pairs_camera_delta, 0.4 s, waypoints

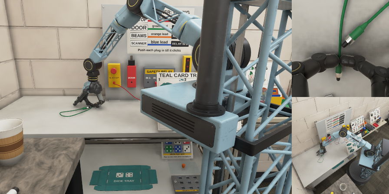R -338 60 1347, -10 92 39, -94 -21 26, 0, tips 0 -14 157, 30 113 167, 0 8 159, -30 113 167. Camera 474, 1 -95 -30

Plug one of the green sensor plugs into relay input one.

position x=+1 y=-38 z=-12 rotation rx=-0.1 ry=-0.4 rz=-0.6 grip=+1 thumb thumb_x=+0 thumb_y=+7 thumb_z=-3 index index_x=+0 index_y=-10 index_z=+6 middle middle_x=+0 middle_y=-12 middle_z=-6 ring ring_x=+0 ring_y=-9 ring_z=+6
